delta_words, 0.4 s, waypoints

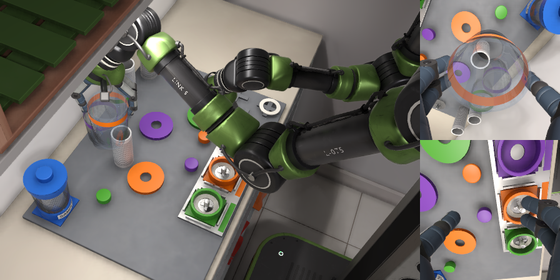R 95 960 778, -1 100 -1, 89 0 -46, 72, tips 0 -45 145, 12 44 146, -12 44 147. L -159 819 688, -1 100 0, -99 -1 -10, 80, tips 0 47 145, 12 -50 147, -12 -50 147. Base. Camera 1918, 7 80 60, 100 -9 0

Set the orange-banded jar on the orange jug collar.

R right 11 up 57 away 152 cw 12 open 1t500500500i500500500m500501500 L right 161 down 46 away 9 tipaway 0 close 15t500477497i500521499m500521499 B500500500
